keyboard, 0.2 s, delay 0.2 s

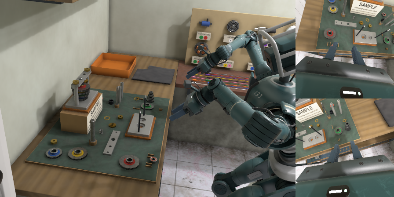R 266 597 1448, -69 70 19, 26 -1 96, 36. L 152 599 1023, -68 71 19, 27 0 96, 46. Base. Camera 825, 4 46 89, 100 -8 0

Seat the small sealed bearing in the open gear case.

B 54 -5 2.0
